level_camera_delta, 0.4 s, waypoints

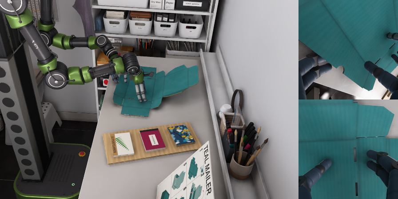R 11 901 1264, 29 95 -10, -7 -8 -99, 69, tips 0 -42 145, 12 44 146, -12 44 147. L -114 890 1374, 29 90 -33, 60 -44 -67, 61, tips 0 39 138, 12 -40 139, -12 -38 139. Base. Camera 923, 3 59 81, 100 -5 0

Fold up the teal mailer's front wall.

R499518497494501502509t500491502i500500500m500500500 L553475504516493514498t500500499i500507498m500500500 B500500500
